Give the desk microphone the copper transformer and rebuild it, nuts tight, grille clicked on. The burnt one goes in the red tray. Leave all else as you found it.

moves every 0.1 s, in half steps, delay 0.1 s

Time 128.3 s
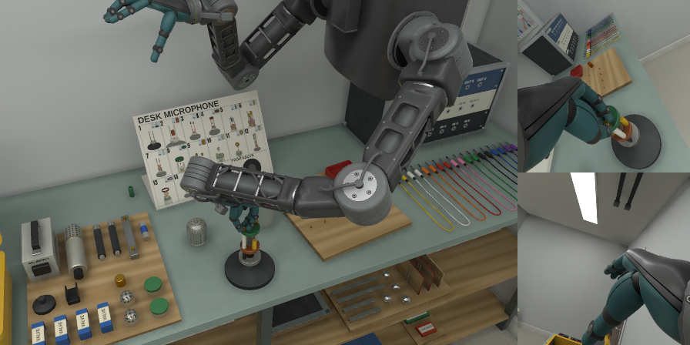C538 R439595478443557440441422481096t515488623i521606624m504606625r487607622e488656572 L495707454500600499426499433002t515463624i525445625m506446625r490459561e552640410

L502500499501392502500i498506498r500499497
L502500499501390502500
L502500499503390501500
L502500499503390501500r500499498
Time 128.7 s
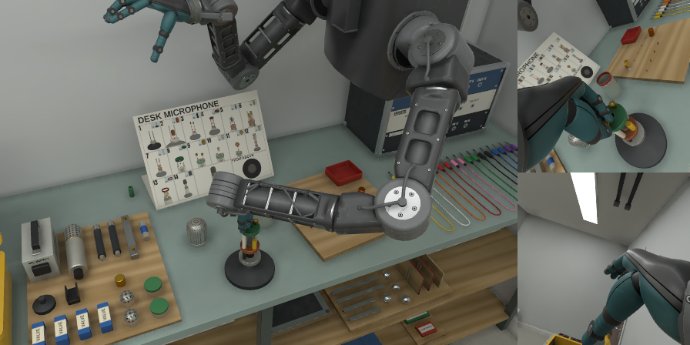C538 R439595478443557440441422481096t515488623i521606624m504606625r487607622e488656572 L495707454500600499492499400002t514463624i524445626m506446625r490459558e569642402

L503500501501392502500e586488473
L503500503501394502500e582504490
L501500504501398502500e586540523
L501500504501398502500e584568551
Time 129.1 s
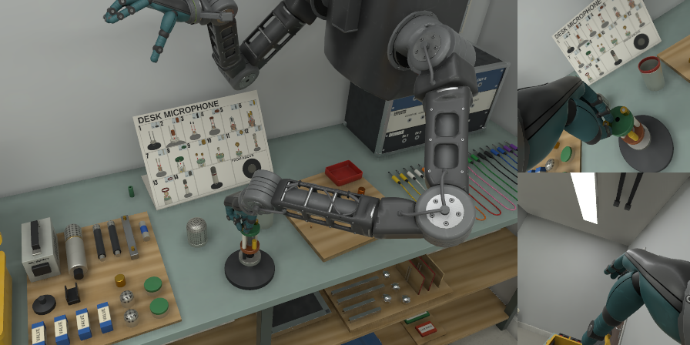C538 R439595478444557440441422481096t515488623i521606624m504606625r487607622e488656572 L495707453501600500569499427002t514463624i524445626m506447625r490458556e591645399

L501500502501398502500
L501500502501394502500e554568574
L501500502500392500500
L501500502498388501500
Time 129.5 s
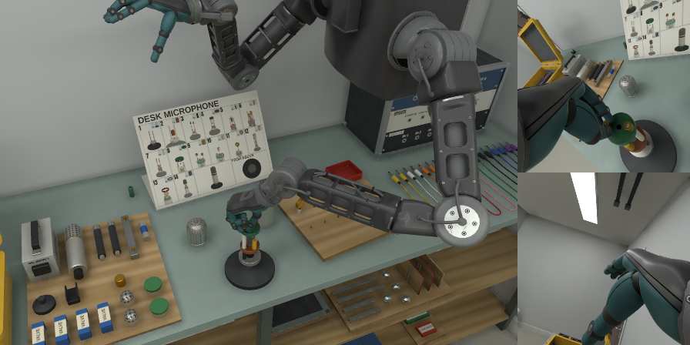C538 R439595478443557440441422481096t515488623i521606624m504606625r487607622e488656572 L496707454501600501598500482002t514463624i524445626m506447625r490458556e601654408

L501500502498388501500
L501500502498388501500t504489497i498507497r500499500
L501498502498388501500
L501500502498388501500e450544626
